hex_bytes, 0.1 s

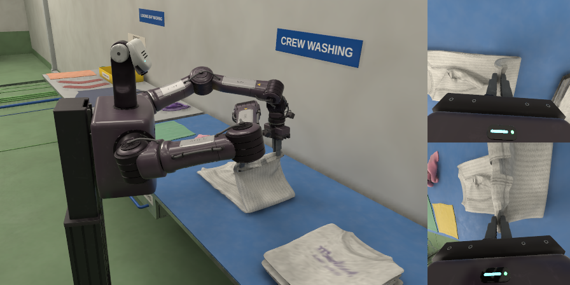R 120 633 1287, -8 90 43, 52 41 -75, 8. L 279 631 1395, 8 100 -5, 54 -9 -84, 7. Base. Camera 1629, 1 39 92, 100 -2 0

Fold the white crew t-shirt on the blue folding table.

800800800800800800EFD800800800800800800F1F7C589E7FF
